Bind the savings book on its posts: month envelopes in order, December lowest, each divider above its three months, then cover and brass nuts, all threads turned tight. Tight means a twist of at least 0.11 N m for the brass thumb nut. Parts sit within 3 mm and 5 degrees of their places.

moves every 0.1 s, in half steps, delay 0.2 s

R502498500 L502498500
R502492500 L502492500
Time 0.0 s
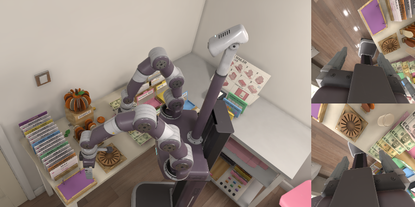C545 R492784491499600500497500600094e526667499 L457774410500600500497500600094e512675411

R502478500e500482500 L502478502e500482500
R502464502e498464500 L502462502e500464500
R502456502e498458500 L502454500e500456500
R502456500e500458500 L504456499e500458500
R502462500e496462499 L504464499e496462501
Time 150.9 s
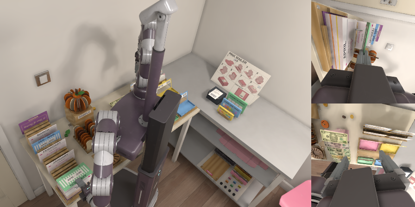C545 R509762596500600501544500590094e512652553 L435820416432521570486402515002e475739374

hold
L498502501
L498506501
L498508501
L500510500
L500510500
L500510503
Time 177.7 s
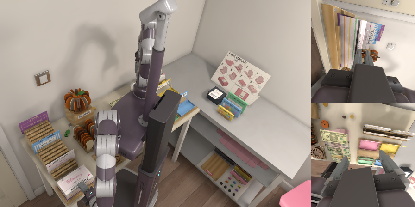C545 R509762596500600501544500590094e512652553 L439824413432521570486402516012e479743375

L440416560486492501500
L426412558477486503500
L420416550471482502500
L420428538467478503500
L423442525461476503500
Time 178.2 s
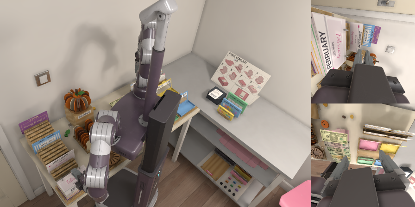C545 R509762596500600501544499590094e512652553 L424805426427531561484405529012e464717379

L431456516460478498500
L442466510461480493500
L452478510462482487500
L460490514464484480500
L472504522468488472500
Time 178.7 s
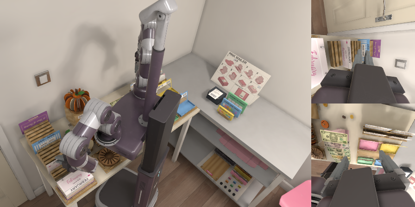C545 R508762597500600501544499590094e512652553 L405792432419550531473422556012e441695401

L482516529473492465500
L493528533479494461500
L503538536485496458500
L509544534489498457500
L515548532492498455500
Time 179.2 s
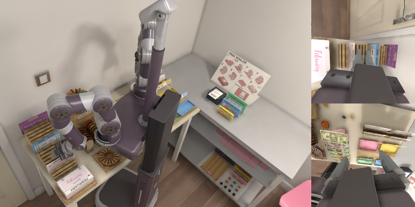C545 R508762597500600501544500590094e512652553 L400797439438578508448451570012e425683433

L515552529494500454500
L514552527495500455500
L509550524497500454500
L503546520497502454500
L497534512497502464500
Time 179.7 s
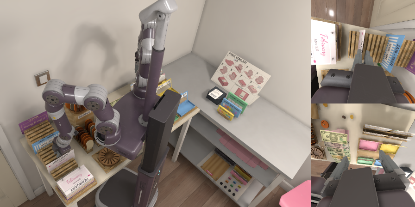C545 R508762597500600500544500590094e512652553 L403811448476597502433482572012e416686447

L495522507499500476500
L497510502
hold
L503498498500500500500
hold
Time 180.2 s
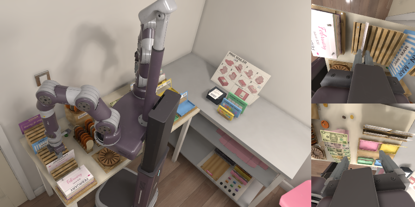C545 R508762597500600500544500590094e512652553 L402818451500600500431500572012e410691450

hold
hold
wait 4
L504516499
Re500502500 L504534499e475532504
L503536500
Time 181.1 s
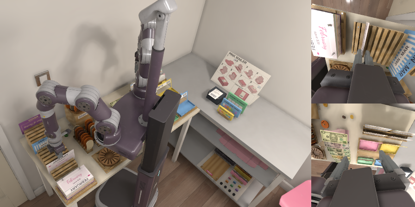C545 R508762597500600500544500590094e512652553 L402818451500600500431500572012e410693450

L500528500
L502518499
L503510498500500500488
L502506499
L502504499
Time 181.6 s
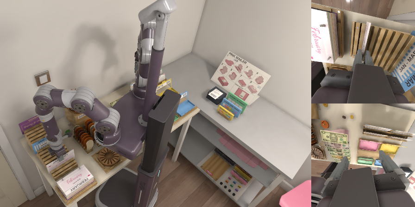C545 R508762597500600500544500590094e512652553 L403826451500600500431500572009e406699450

hold
hold
L502486499
L502466499
L502442499
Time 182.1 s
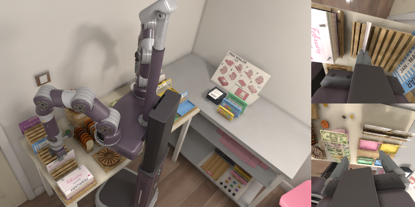C545 R508762597500600500544500590094e512652553 L403826451500600500431500572003e406698450

Re500502500 L502426499e519430498
L503418500
L500416500501500502500
L494422499501500507500
L489432499502500516500
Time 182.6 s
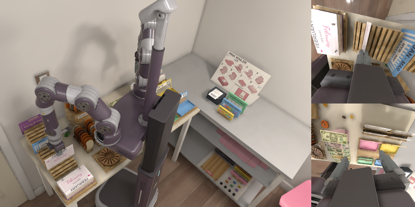C545 R508762597500600500544500590094e512652553 L403808451499600500431500572003e414680449

L483442495503500526500
L479448489502500532500
L476456483503500536500
L476466476501500537500
Re500502500 L478478469500500538500e504498479
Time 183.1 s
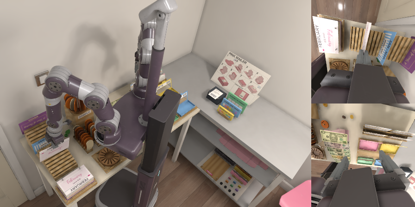C545 R508762597500600500544500590094e512652553 L398791450478597502433483572003e427667446

L480484465500498538500
L483492462501498537500
L488498459503500539500
L493502459505502539500
L499506460507502538500
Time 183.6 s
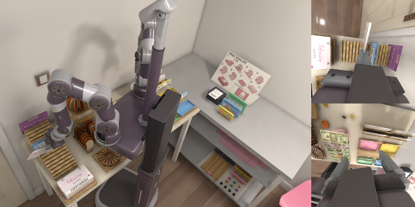C545 R508762597500600500544500590094e512652553 L393787441445583503443459571003e426671437

L507514461510502535500
L514520466516504533500
L523522474524508530500
L530524484527512525500e545592370
L538528490531514519500e557586378
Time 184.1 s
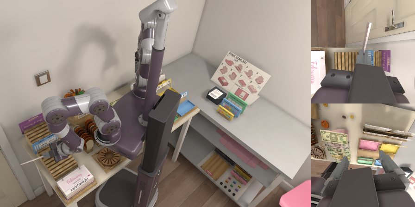C545 R508762597500600500544500590094e512652553 L394790431421560513463436567003e428692409

L543528496532514515500
L548528500533516510500
L552530502534520504500
L560536501533522500500
L564540498532520498500
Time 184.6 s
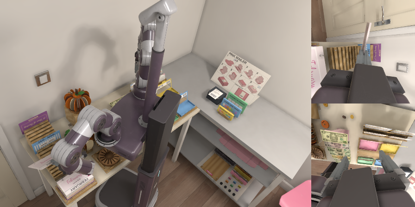C545 R508762596500600500544500590094e512653551 L405798429417539539482414547003e447713383

L570544488529520495500
L574550477529522492500
L575556463525520493500
L571558454519516495500
L553550458512510496500
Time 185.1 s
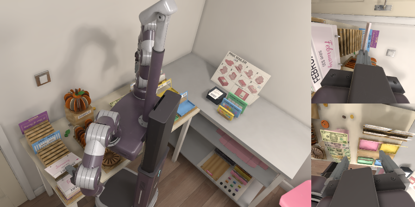C545 R509762596500600500544500590094e512653552 L425810425427525564487404523003e468731372

L534536466508506497500
L515518480
hold
hold
L497500500
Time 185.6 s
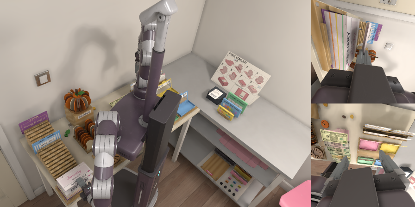C545 R509762596500600501544500590094e512653551 L436820416432520571486402515003e476740371

hold
L497504500
L498508501
L498510501
L498510501
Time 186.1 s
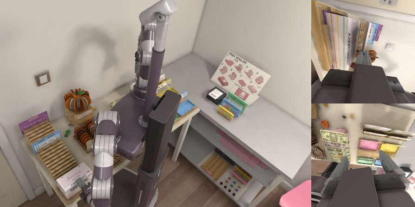C545 R509762596500600501544500590094e512653551 L435821416432520571486402515003e476741371

L498510501
L498510501
L498510501
L498510501
L500510500498500501510
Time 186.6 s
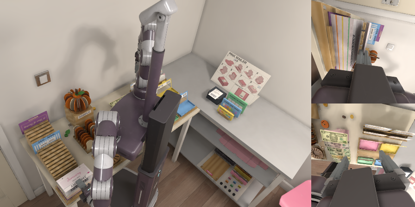C545 R509762596500600501544500590094e512653551 L435824416432520571486402515003e475744372

L500506500498500501509
hold
hold
hold
hold
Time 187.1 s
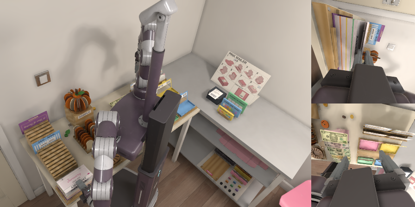C545 R509762596500600501544500590094e512653551 L435825416432520570487402515012e475745372

hold
hold
L498498504
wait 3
L508498494
L516494485
L519492479
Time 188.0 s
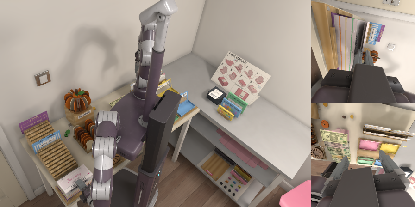C545 R509762596500600501544500590094e512653551 L435825416432520571487402515012e476745372

L519490482
L501476504499500498500
L477458529496498498500
L452438548490494500500
L433422558484490502500
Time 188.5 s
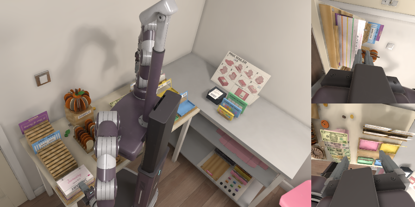C545 R509762596500600501544500590094e512653551 L438821414432521570486402516012e477739371

L418416555477484503500
L411418545471480505500
L412430534467478506500
L415440524462476504500
L422450521460476498500
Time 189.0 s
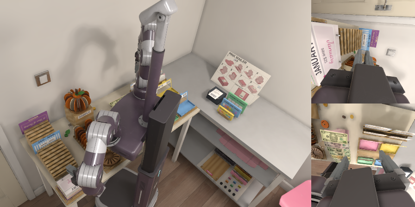C545 R509762596500600501544499590094e512653551 L417800427423533555485407534012e456714378

L428460521461478493500
L434470532463482486500
L439476546464486477500
L450488563472492468500
L460500578480496462500
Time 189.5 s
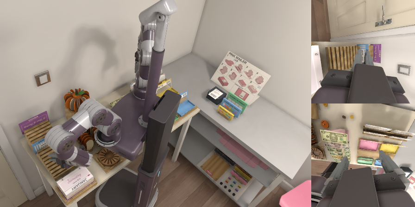C545 R508762596500600501544499590094e512653551 L397790435420554524469427561012e425691411

L471512582488498459500
L479520580491498456500
Re500488516 L486528572492500455500e506476559
L489532567492502455500
L490534561492502455500
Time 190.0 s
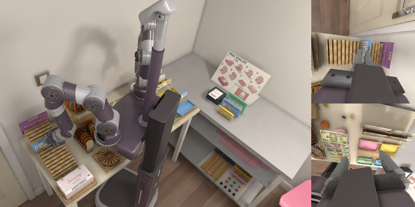C545 R508762597500600500544500590094e512652552 L388793456445583512445454569012e420676450

L489538557494502454500
L480536549490502455500
L472530542489500457500
L472522532491500466500
L475512523494502477500
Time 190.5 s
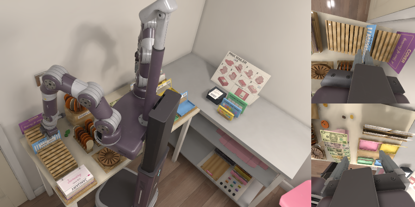C545 R508762597500600500544500590094e512652553 L383803472485599504432486572012e413682463

L486504508496500488500
hold
hold
L502498499
L499502498
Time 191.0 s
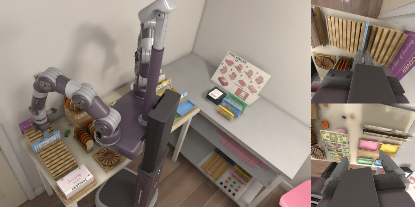C545 R508762597500600500544500590094e512652553 L378805476500600500431500572012e409686465

L498518497
L498532494
L499532496
L503528498
L503520498
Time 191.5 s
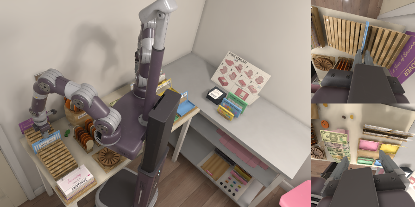C545 R508762597500600500544500590094e512652553 L378810476500600500431500572012e407691466

L502510499500500500488
L502504499
L502502499
hold
hold
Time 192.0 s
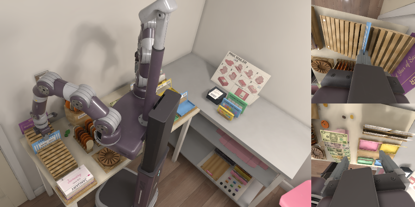C545 R508762597500600500544500590094e512652553 L378814476500600500431500572002e406694466

L502486499
L502466499
L502444499
L502428499
L502420499
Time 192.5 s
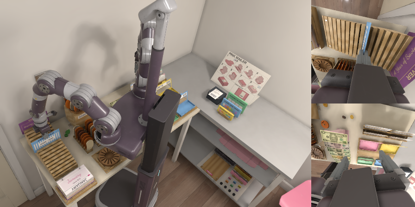C545 R508762597500600500544500590094e512652553 L378807476500600500431500572002e408688465

L502418499501500502500
L498428497502500506500
L495444497503500510500
L498454494506500518500
L503460490509500524500
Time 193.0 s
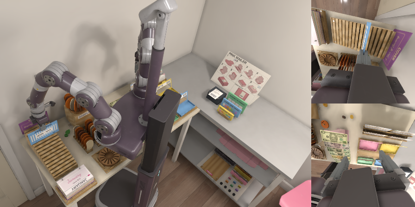C545 R508762597500600500544500590094e512652553 L377788476495600501431495572002e417673462

L509462485509500531500
L509462480509500534500
L509470473509500534500
L508478468507498535500
L507486461506498536500
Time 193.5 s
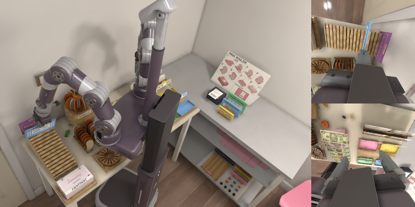C545 R508762597500600500544500590094e512652553 L378778471466594510436470571002e429663456

L507492454505500535500
L509500450505500535500
L512508447504498538500
L517514444504498538500
Re500502500 L520522438506498536500e440566443
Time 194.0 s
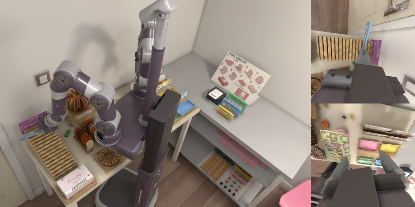C545 R508762597500600500544500590094e512652553 L381777459437576514450446568002e431666449

L529532434510500535500e429592411
Re499502498 L537540430512502534500e457616371
L546548436519504531500
L553550445525508526500
L559548458528512519500
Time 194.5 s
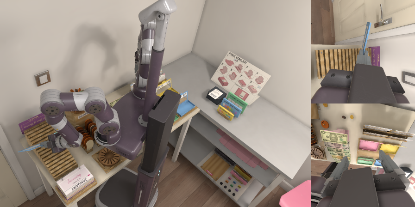C545 R508762597500600500544500590094e512652553 L389787442417551522471427562002e420692420

L562544472530516512500
L565542482531518504500
L566542486530518499500
L569544484530520496500
L571546480528522493500
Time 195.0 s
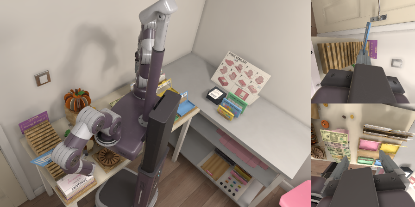C545 R508762596500600500544500590094e512652553 L406800434417532546487409540002e445717385

L574550472527522492500
L577552462525520490500
L574554452520516489500
L566552445514514492500
L549542449509508495500
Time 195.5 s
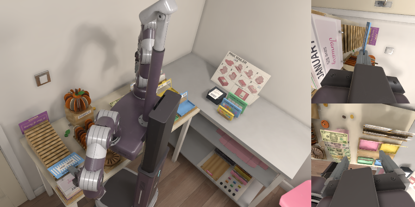C545 R509762596500600500544500590094e512652553 L427813425428522566487403519002e469733374

L530530461503504498500
L513516477
hold
hold
hold
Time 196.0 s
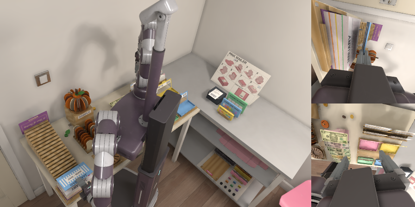C545 R509762596500600501544500590094e512652553 L435820417432520570486402515002e476740372

hold
hold
L499500498
hold
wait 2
L498500501
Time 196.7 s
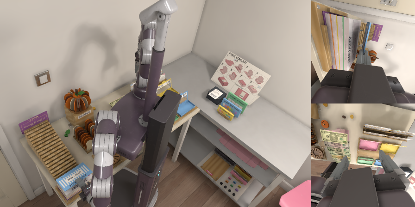C545 R509762596500600501544500590094e512652553 L435820416432521570486402515002e475740372

L500506500
L500510500
L498510501
L500510503
L500510503
L498510501
